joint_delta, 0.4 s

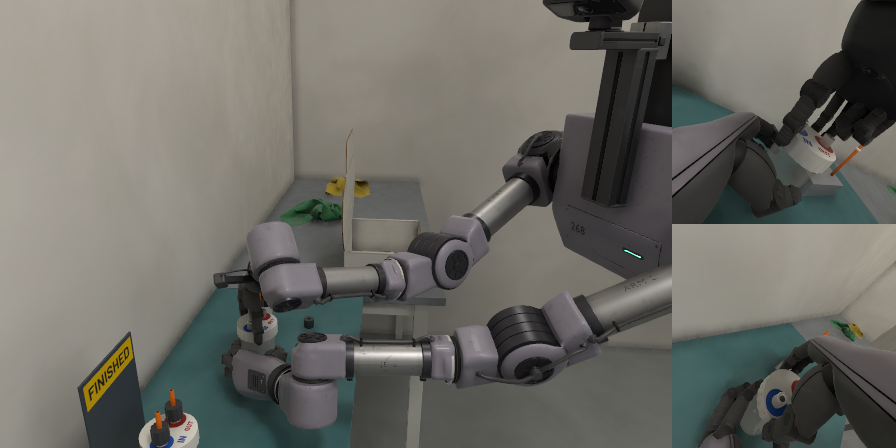R joints 59 -19 41 -49 -103 92, 666 -186 112, 3 -2 -100, 8 -100 3, 65, tips 13 5 125, 24 83 125, 5 87 125, -12 42 56, -28 40 51. L joints 49 -20 40 61 -53 -2, 654 -181 60, -25 -92 -30, -96 27 -4, 56, tips 14 -18 124, 24 -88 127, 5 -89 125, -14 -88 122, -35 -82 111. Torso joints 406. Base. Camera 732 624 594, -25 -91 -33, -96 27 0

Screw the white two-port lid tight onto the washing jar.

R495500510502505479485t512549488i498473495m500472493r500500500l500500500 L485495525485506512488t500501500i500499500m500500501r500499500l500499500 B500500500
